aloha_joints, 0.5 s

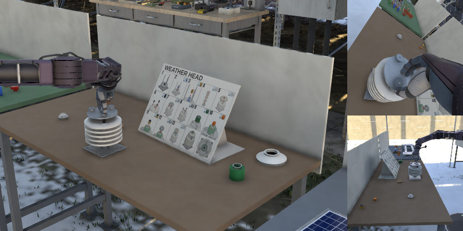R joints 92 64 -105 80 121 -48 -48, 538 -304 180, 0 1 -100, 64 77 1, 33, tips 13 17 104, 21 62 105, 6 62 105, -8 34 55, -18 32 50. Torso joints 758. Base. Camera -751 -1354 791, 80 47 -36, 50 -87 -1
[1.600, 1.113, -1.835, 1.398, 2.104, -0.836, -0.830, 0.40, 0.013, 0.017, 0.104, 0.021, 0.062, 0.105, 0.006, 0.062, 0.105, -0.008, 0.034, 0.055, -0.018, 0.032, 0.050, 0.758, 0.000, 0.000, 0.000]

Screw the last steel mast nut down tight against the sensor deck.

[1.714, 1.151, -1.991, 1.552, 1.838, -0.662, -0.334, 0.40, 0.013, 0.017, 0.104, 0.021, 0.062, 0.105, 0.006, 0.062, 0.105, -0.008, 0.034, 0.055, -0.018, 0.032, 0.050, 0.759, 0.000, 0.000, 0.000]
